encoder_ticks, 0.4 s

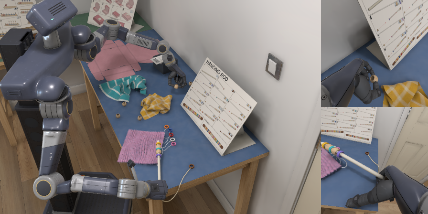R joints 90 39 -85 88 76 -61 -21, 459 -283 778, -4 43 -90, 97 24 7, 36, tips 60 -13 115, 21 42 62, 5 33 87, -10 37 59, -15 24 69. L joints 73 82 -103 78 101 -49 17, 511 361 843, -19 -42 -89, -96 -12 26, 9, tips 18 -30 106, 18 -63 108, 7 -45 64, -10 -41 58, -21 -40 52. Torso joints 543. Base. Camera 560 -1169 1953, -7 77 -63, 100 7 -2
3072,2488,1083,3047,2918,1353,1805,36,60,-13,115,21,42,62,5,33,87,-10,37,59,-15,24,69,2874,2979,876,2932,3192,1486,2238,9,18,-30,106,18,-63,108,7,-45,64,-10,-41,58,-21,-40,52,543,0,0,2048

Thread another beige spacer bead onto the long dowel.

3073,2487,1083,3047,2918,1353,1804,36,60,-13,116,21,42,62,5,33,88,-11,40,57,-13,24,68,2839,2966,855,3008,3197,1490,2493,0,18,-32,105,18,-58,106,7,-45,64,-10,-41,58,-21,-40,52,543,0,0,2048
